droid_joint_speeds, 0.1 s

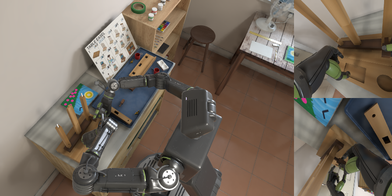R joints 63 22 -67 72 105 -62 120, 541 64 106, -7 100 -2, 0 -2 -100, 3, tips 15 34 124, 16 60 125, 7 45 63, -10 43 56, -22 42 51. L joints 102 36 -114 116 61 -91 128, 473 184 93, 1 -2 -100, -70 -71 1, 36, tips 15 -12 124, 15 -81 125, 6 -44 74, -10 -40 66, -21 -39 60. Torso joints 421. Base. Camera 84 483 1276, 19 -51 -84, -87 -49 10

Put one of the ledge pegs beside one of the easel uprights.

[0.05, -0.13, 0.03, -0.28, 0.04, -0.08, -0.14, 1.00, 0.000, 0.000, 0.000, 0.000, 0.000, 0.000, 0.000, 0.000, 0.000, 0.000, 0.000, 0.000, 0.000, 0.000, 0.000, 0.00, 0.00, 0.00, 0.00, 0.00, 0.00, 0.00, 0.63, 0.000, 0.000, 0.000, 0.000, 0.000, 0.000, 0.000, 0.000, 0.000, 0.000, 0.000, 0.000, 0.000, 0.000, 0.000, 0.000, 0.000, 0.000, 0.00]
